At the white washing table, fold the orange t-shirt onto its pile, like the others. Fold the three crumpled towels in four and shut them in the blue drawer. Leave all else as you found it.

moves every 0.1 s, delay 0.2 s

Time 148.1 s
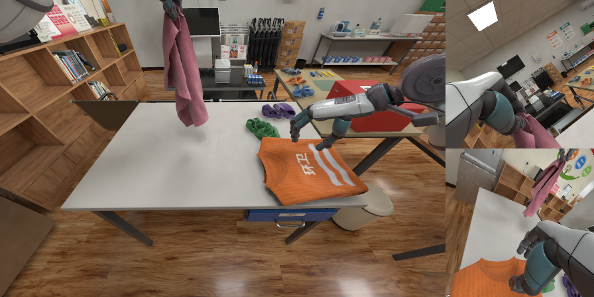C546 R566580337492600505414491550053t521522653i529594654m506595655e661574247 L466504388509582556486557419001t518455653i529434656m506433654e359523295 E500546

hold
hold
hold
hold
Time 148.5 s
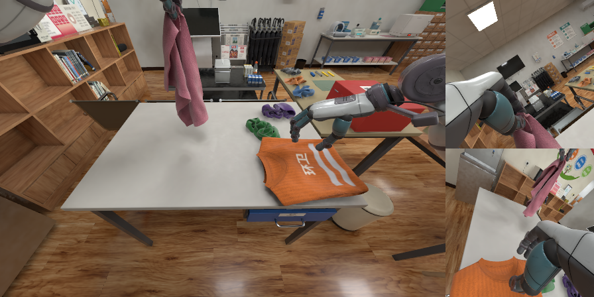C546 R566580337492600505414491550053t521522653i529594654m506595655e661574247 L466504388509582556486557419001t518455653i529434656m506433654e359523295 E500546

hold
hold
hold
hold
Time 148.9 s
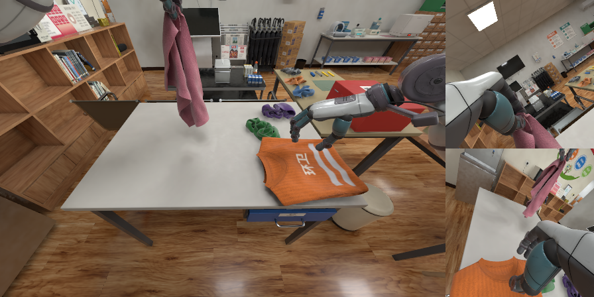C546 R566580337492600505414491550053t521522653i529594654m506595655e661574247 L466504388509582556486557419001t518455653i529434656m506433654e359523295 E500546

hold
hold
hold
hold
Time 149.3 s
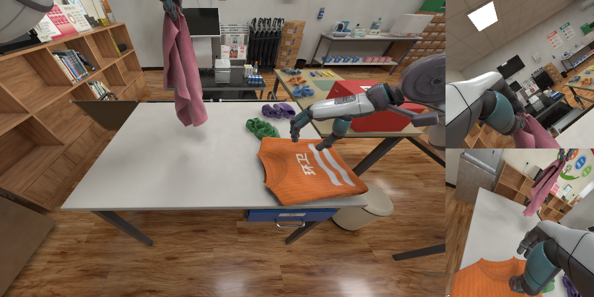C546 R566580337492600505414491550053t521522653i529594654m506595655e661574247 L466504388509582556486557419001t518455653i529434656m506433654e359523295 E500546

hold
hold
hold
hold
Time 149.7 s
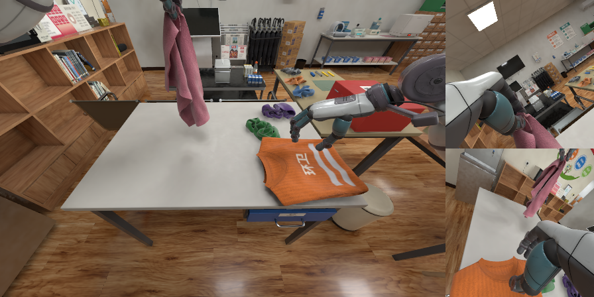C546 R566580337492600505414491550053t521522653i529594654m506595655e661574247 L466504388509582556486557419001t518455653i529434656m506433654e359523295 E500546

hold
hold
hold
hold
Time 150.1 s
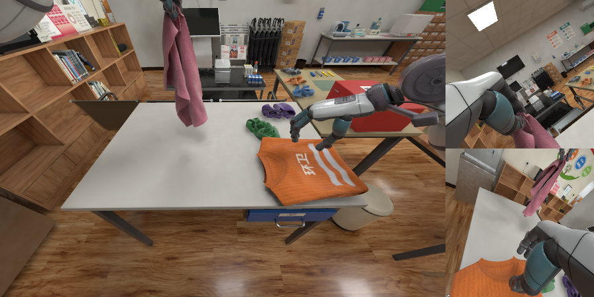C546 R566580337492600505414491550053t521522653i529594654m506595655e661574247 L466504388509582556486557419001t518455653i529434656m506433654e359523295 E500546

hold
hold
hold
hold
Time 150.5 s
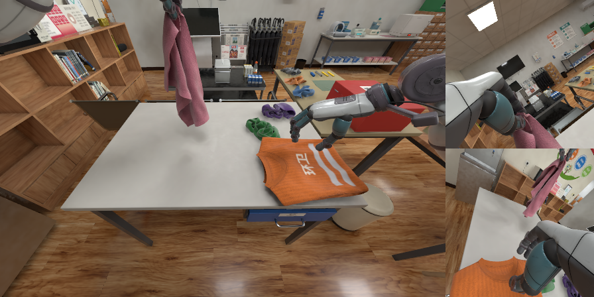C546 R566580337492600505414491550053t521522653i529594654m506595655e661574247 L466504388509582556486557419001t518455653i529434656m506433654e359523295 E500546

hold
hold
hold
hold
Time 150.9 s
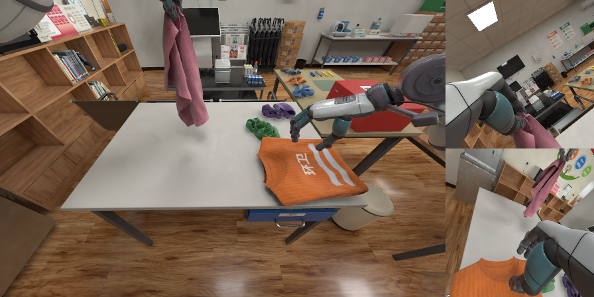C546 R566580337492600505414491550053t521522653i529594654m506595655e661574247 L466504388509582556486557419001t518455653i529434656m506433654e359523295 E500546

hold
hold
hold
hold
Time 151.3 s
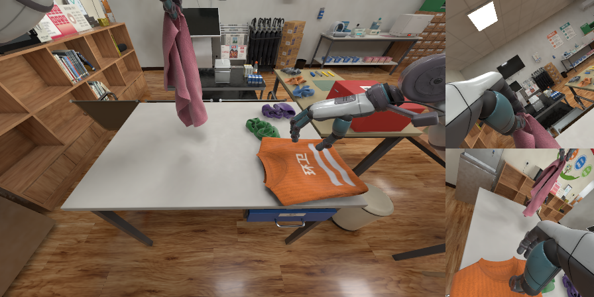C546 R566580337492600505414491550053t521522653i529594654m506595655e661574247 L466504388509582556486557419001t518455653i529434656m506433654e359523295 E500546

hold
hold
hold
hold
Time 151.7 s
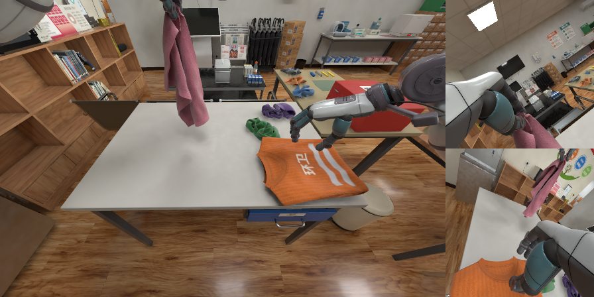C546 R566580337492600505414491550053t521522653i529594654m506595655e661574247 L466504388509582556486557419001t518455653i529434656m506433654e359523295 E500546

hold
hold
hold
hold
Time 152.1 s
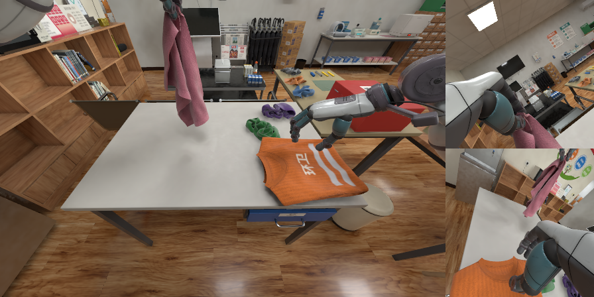C546 R566580337492600505414491550053t521522653i529594654m506595655e661574247 L466504388509582556486557419001t518455653i529434656m506433654e359523295 E500546

hold
hold
hold
hold
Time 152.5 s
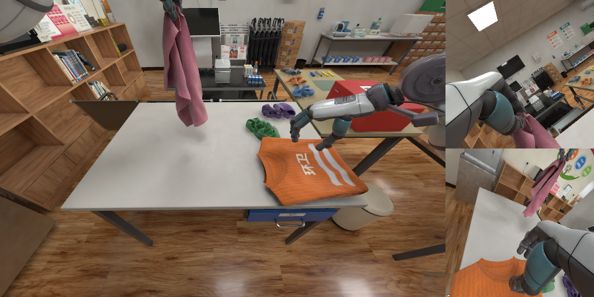C546 R566580337492600505414491550053t521522653i529594654m506595655e661574247 L466504388509582556486557419001t518455653i529434656m506433654e359523295 E500546

hold
hold
hold
hold
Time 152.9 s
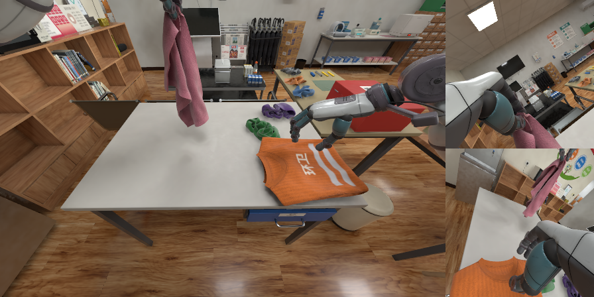C546 R566580337492600505414491550053t521522653i529594654m506595655e661574247 L466504388509582556486557419001t518455653i529434656m506433654e359523295 E500546

hold
L500500505
L500500510499500500500
R499500501500499500500 L500501517498501500500
R498499502 L500502522498501501500
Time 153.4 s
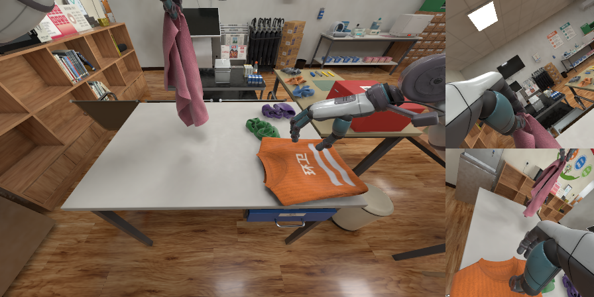C546 R566580337492600505414491550053t521522653i529594654m506595655e661574247 L466504389509582556486557419001t518455653i529434656m506433654e360524296 E500546

R496499503500499500500 L499504527497501501500
R496499504500499500500 L499506530497501500500e511498510
R495499505500499500500 L499507530497501500500
R495498506500499500500 L499508528497501500500
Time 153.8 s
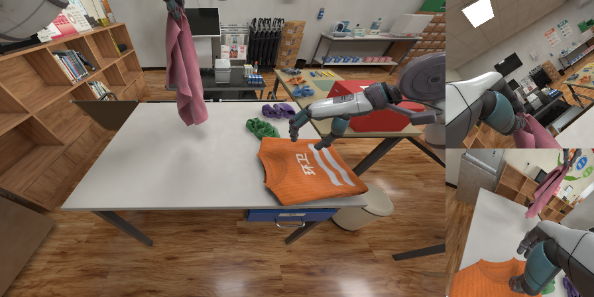C546 R565580338492600504413491549053t521522653i529594654m506595655e660575248 L465505398509584553484554417001t518455653i529434656m506433654e363524299 E500546

R494499506 L499511526497501501500
R494499506500499500500 L498511526497501501500
R493498506500499499500 L498512524497501501500
R493498506500498499500 L497512522497501500500
